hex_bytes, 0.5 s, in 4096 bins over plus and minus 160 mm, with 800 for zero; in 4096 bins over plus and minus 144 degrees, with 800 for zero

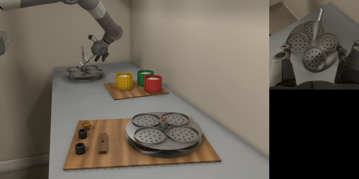R -292 326 1460, -62 71 32, 42 -4 90, 152, tips 0 -92 176, 30 125 157, 0 90 178, -30 124 157. Base. Camera 434, 0 33 94, 100 1 0

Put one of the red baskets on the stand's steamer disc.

6967995F27947DC8772D78008DC8048008008008006F87FB800800800800800800
